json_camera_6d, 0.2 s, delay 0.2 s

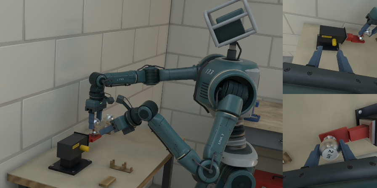R -210 139 1893, -9 97 22, -42 16 -89, 50. L -134 140 1614, -75 38 53, 51 -17 84, 40. Base. Camera 733, 9 -97 -24
{"right": {"position": [-0.210, 0.139, 1.893], "rotation": [0.902, 0.171, -0.395, -0.422, 0.163, -0.892], "gripper": 0.050}, "left": {"position": [-0.134, 0.140, 1.614], "rotation": [-0.413, -0.908, 0.071, 0.512, -0.167, 0.843], "gripper": 0.040}, "base": [0.000, 0.000, 0.000]}

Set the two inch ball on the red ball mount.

{"right": {"position": [-0.209, 0.141, 1.893], "rotation": [0.202, 0.243, -0.949, -0.975, -0.037, -0.218], "gripper": 0.039}, "left": {"position": [-0.134, 0.140, 1.614], "rotation": [-0.413, -0.908, 0.071, 0.512, -0.168, 0.842], "gripper": 0.040}, "base": [0.000, 0.000, 0.000]}
